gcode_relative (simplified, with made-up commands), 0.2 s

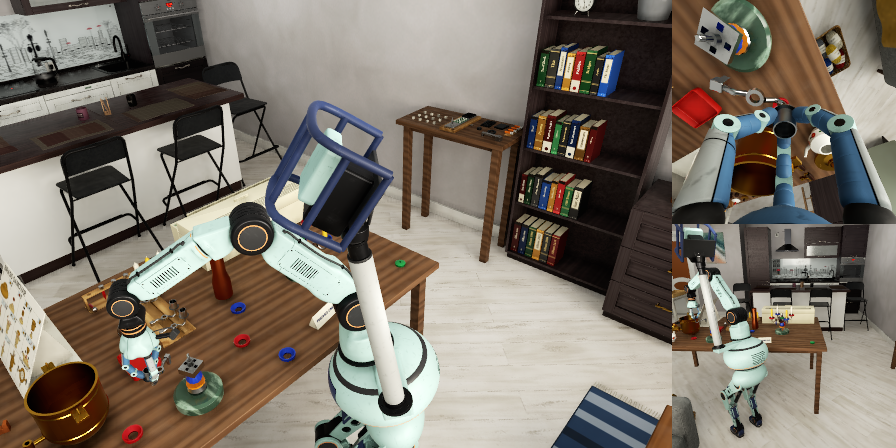R 529 96 244, 2 0 -100, 36 93 1, 20, tips 0 -17 146, 16 10 146, -16 9 146. Base. Camera 43 1044 1230, -3 -85 -52, -100 7 -6

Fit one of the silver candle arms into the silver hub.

G91 G1 X-7.9 Y-0.9 Z-20.3 A0.3 B-0.2 C-5.7 S5.3
